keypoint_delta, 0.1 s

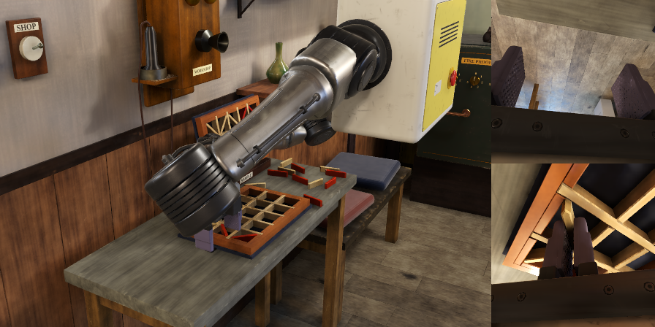R -78 623 1310, -1 100 0, 97 1 23, 7. L -58 529 999, 1 100 1, 52 -1 85, 94. Camera 668, 0 35 94, 100 1 0

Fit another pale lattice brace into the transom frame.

R501514500506501502493501499 L500500500
